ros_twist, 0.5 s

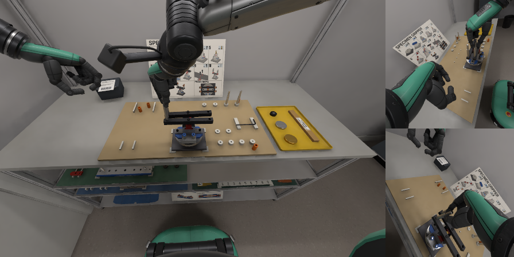R 461 62 228, 6 1 -100, 87 50 6, 0, tips 15 37 124, 17 56 125, 7 45 63, -10 43 56, -22 41 51. L 480 272 248, -24 -24 -94, -70 71 0, 4, tips 18 -33 106, 18 -61 108, 6 -43 74, -10 -40 66, -22 -39 60. Base. Head -3 40. Camera 146 -4 456, 67 -4 -74, -5 -100 1

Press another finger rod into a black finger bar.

right_twist: {linear: {x: -0.001, y: 0.001, z: -0.025}, angular: {x: 0.00, y: 0.00, z: 0.00}}
right_gripper: {position: 0.000}
right_thumb: {thumb_x: 0.000, thumb_y: 0.000, thumb_z: 0.000}
right_index: {index_x: 0.000, index_y: 0.000, index_z: 0.000}
right_middle: {middle_x: 0.000, middle_y: 0.000, middle_z: 0.000}
right_ring: {ring_x: 0.000, ring_y: 0.000, ring_z: 0.000}
right_little: {little_x: 0.000, little_y: 0.000, little_z: 0.000}
left_twist: {linear: {x: 0.000, y: 0.000, z: 0.000}, angular: {x: 0.00, y: 0.00, z: 0.00}}
left_gripper: {position: 0.004}
left_thumb: {thumb_x: 0.000, thumb_y: 0.000, thumb_z: 0.000}
left_index: {index_x: 0.000, index_y: 0.000, index_z: 0.000}
left_middle: {middle_x: 0.000, middle_y: 0.000, middle_z: 0.000}
left_ring: {ring_x: 0.000, ring_y: 0.000, ring_z: 0.000}
left_little: {little_x: 0.000, little_y: 0.000, little_z: 0.000}
cmd_vel: {linear: {x: 0.000, y: 0.000}, angular: {z: 0.000}}
head: {pan: 0.00, tilt: 0.00}
